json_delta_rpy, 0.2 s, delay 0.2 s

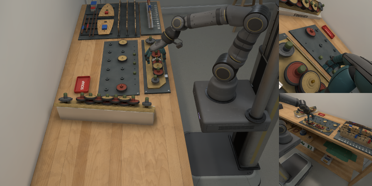R 372 -89 888, 1 -1 -100, 100 2 1, 59, tips 13 3 104, 20 75 105, 5 75 106. Base. Camera 427 983 1673, 2 -73 -68, -100 0 -4

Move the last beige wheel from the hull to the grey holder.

{"arm": {"position": {"x": -0.5, "y": 0.0, "z": -0.3}}}
